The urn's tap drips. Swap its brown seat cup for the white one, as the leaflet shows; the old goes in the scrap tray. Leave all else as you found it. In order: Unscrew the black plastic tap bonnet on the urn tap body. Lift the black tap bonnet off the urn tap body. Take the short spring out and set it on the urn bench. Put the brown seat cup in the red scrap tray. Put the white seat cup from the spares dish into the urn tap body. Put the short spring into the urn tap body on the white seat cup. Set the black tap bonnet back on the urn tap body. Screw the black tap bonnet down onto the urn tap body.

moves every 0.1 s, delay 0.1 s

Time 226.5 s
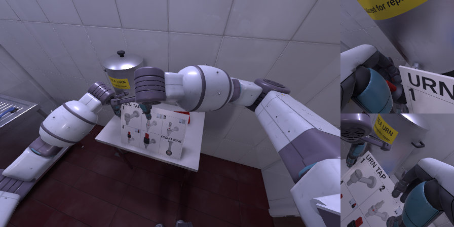C547 R475595342499600506477494597041t521527653i533589655m509588654e591569338 L414631378500600500554500416044t522474653i534410654m509410655e365608263

L499500500500501500500t499496500i500504500m500505500
L500500500500502499500t499501500i500504500m500505500
L500500500500502500500i500504500m500505500
L500500500500504500500t500499500i500499500m500501500
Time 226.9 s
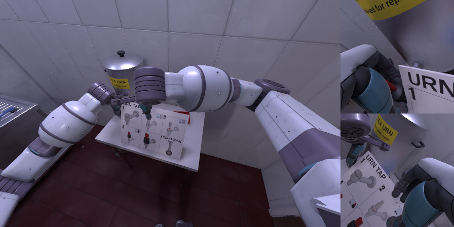C547 R475595342499600506477494597041t521527653i533589655m509588654e591569338 L413631378500600500552500415037t522472653i533415655m509415655e364608263

L500500500500508500500t501491498i500503499m500503498
L500500499499521500500t501483496i499506498m500507497
L500500499499534499500t501478495i499509498m500510497
L500500500500544499500t501481495i499509498e473475480
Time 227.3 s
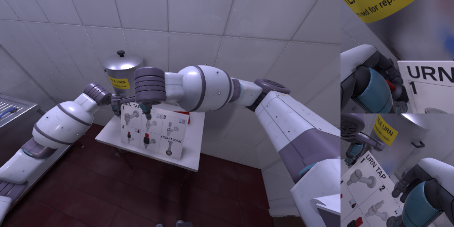C547 R475595342499600506477494597041t521527653i533589655m509588654e591569338 L413631378499600499534500406033t522469653i533415654m509416654e361606261

L500500500500548498500t501481495i499510498m499511496e471468484
L499500500500548498500
L500500500499546498500
L500500500499543498500m500510497
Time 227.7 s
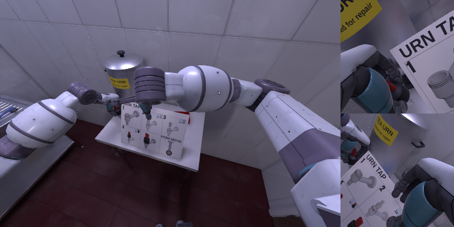C547 R475595342499600506477494597041t521527653i533589655m509588654e591569338 L414631378498600500463499407032t522468653i533416654m508417654e351593255

L500500500500529498500
hold
hold
hold
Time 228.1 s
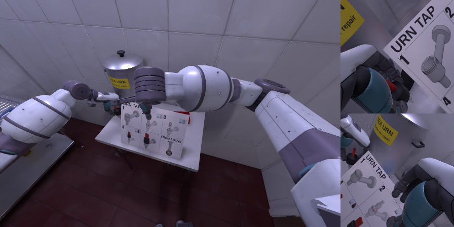C547 R475595342499600506477494597041t521527653i533589655m509588654e591569338 L414631378500600500440500420032t522469653i533416654m508417654e350592256

hold
Lt500489498i499505499m500505498
L500500500499498500500t500499500i500501500m500501500
L500500500499496500500t500501500i500499500m500499500
L501500500500495500500
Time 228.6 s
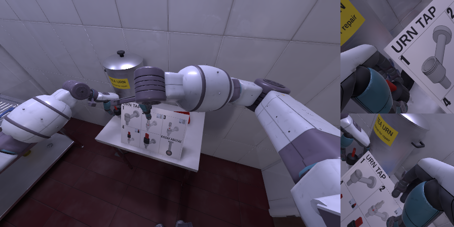C547 R475595342499600506477494597041t521527653i533589655m509588654e591569338 L414631378500600499442500418034t522470653i533415654m508416654e350592256

L500500499500491500500t500500499i500499500m500499500
L500500500500486501500t501500500i500499500m500499500
L501500500500473501500t501504500i500495500m500496500e510521494
L501500500501461501500t500506500i500493500m500492500e518533496
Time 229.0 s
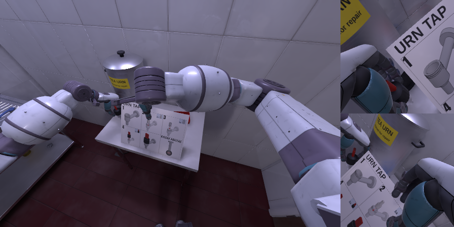C547 R475595342499600506477494597041t521527653i533589655m509588654e591569338 L414631378500600499455499410038t522472653i534414654m508414655e350592255

L501501499501452501500m500494500
L500499501501448501500t499502500i500498500m501497500
L501498501501450501500
L501500501500458502500
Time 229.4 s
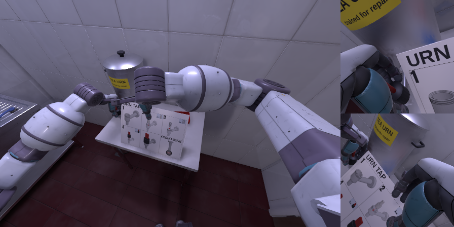C547 R475595342499600506477494597041t521527653i533589655m509588654e591569339 L413631378501600500521499402049t522477653i534408654m509407655e358604256

L501501500500470502500
L500500500500484502500
hold
hold
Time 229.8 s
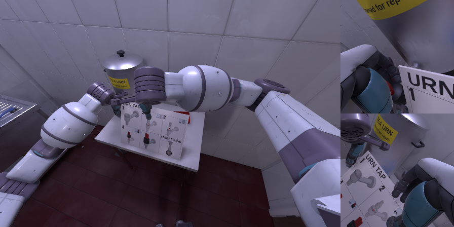C547 R475595342499600506477494597041t521527653i533589655m509588654e591569338 L413631378500600500554500416049t521477653i534408654m509408654e366611262

L501500500
hold
hold
hold
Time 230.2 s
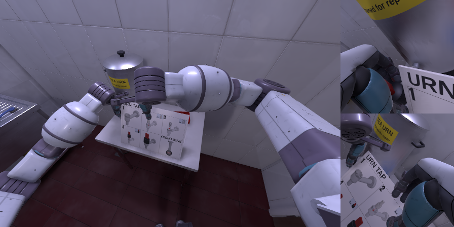C547 R475595342499600506477494597041t521527653i533589655m509588654e591569338 L414631378500600500554500416049t521477653i534408654m509408654e367611263

L500500501
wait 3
Lt500497500i500502500m500503500
Lt500495500i500505500m500505500
L500500500500501500500m500505500
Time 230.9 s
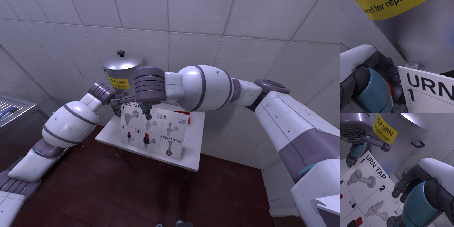C547 R475595342499600506477494597041t521527653i533589655m509588654e591569338 L414631378500600500554500416046t521475653i534409654m509409654e367611263

Lt500496500i500505500m500505500
L500500500500501500500t500497500i500505500m500505500
L500500500500502500500t500502500i500505500m500505500
L500500500500504500500i500505500m500501500
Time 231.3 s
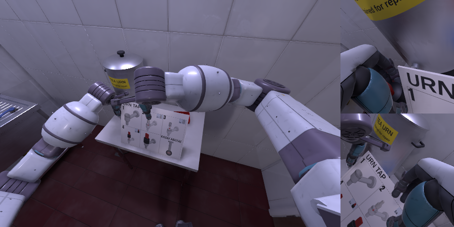C547 R475595342499600506477494597041t521527653i533589655m509588654e591569338 L414631378500600500552500415036t522472653i534416655m509415655e367611263

L500501500500509500500t500497500i500501500m500502499
L500501499500521499500t501488498i499504499m500505498
L500500499499534499500t501481496i499508498m499509497
L500500499500543499500t501482496e472475480
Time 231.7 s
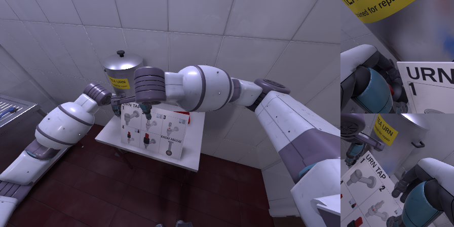C547 R475595342499600506477494597041t521527653i533589655m509588654e591569338 L414631378500600500534500406034t522470653i533417655m509416654e364609260

L500500499500548499500t501481496i499510497m499510497e470467484
L499500499500548498500
L499500500499546498500t501480495i499511497m500511496
L499500500500542498500
